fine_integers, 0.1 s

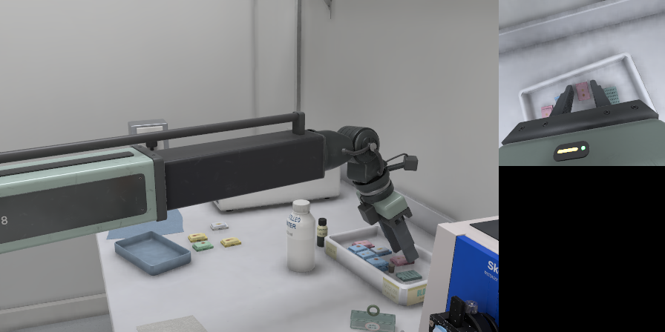R 804 -507 43, 32 -32 -89, -70 -71 1, 39. Camera -274 -714 532, 85 44 -28, 45 -89 -1
80409,-50723,4310,26726,-10936,6390,3900

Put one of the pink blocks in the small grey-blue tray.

80477,-50760,3811,27013,-11037,5830,3900
